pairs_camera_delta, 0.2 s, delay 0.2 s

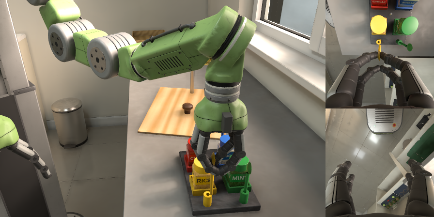R -309 150 537, 2 89 46, 76 -31 57, 126, tips 18 -74 147, 18 74 147, -18 74 147, -18 -74 147. L 107 111 549, 3 89 45, 100 -6 6, 0, tips 18 5 146, 18 -10 146, -18 -4 145, -18 6 145. Base. Camera 508, -2 -89 -46

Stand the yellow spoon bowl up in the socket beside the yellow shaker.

R: position x=+0 y=+0 z=+0 | L: position x=-5 y=-3 z=+8 rotation rx=+0.0 ry=-0.1 rz=+0.0 thumb thumb_x=+0 thumb_y=-25 thumb_z=-15 index index_x=+0 index_y=+37 index_z=-24 middle middle_x=+0 middle_y=+33 middle_z=-24 ring ring_x=+0 ring_y=-33 ring_z=-23 | base forward=+0 left=+0 turn_left=+0.0
